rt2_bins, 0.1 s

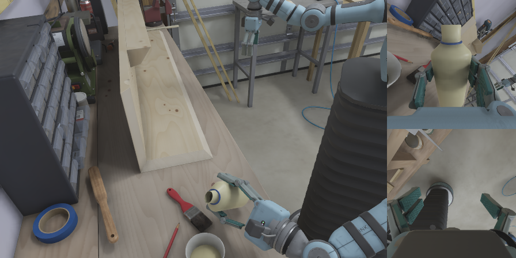R 553 -211 1126, 0 0 -100, 0 -100 0, 120. L 387 572 1124, 94 -33 -5, -19 -65 73, 65. Camera 239 951 1635, 38 -69 -62, -90 -44 -6

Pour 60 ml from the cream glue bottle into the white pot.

0 128 128 128 128 128 128 0 126 132 127 117 133 131 124
